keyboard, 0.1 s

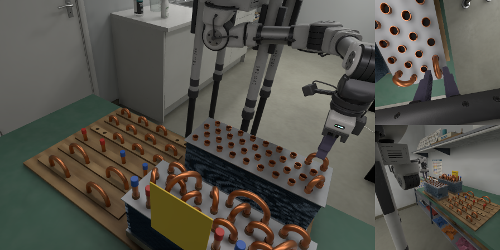R 360 380 439, 0 100 0, 55 0 84, 22. Base. Camera 596, 4 59 80, 100 -7 0

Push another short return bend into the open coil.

> a10 r11 w4
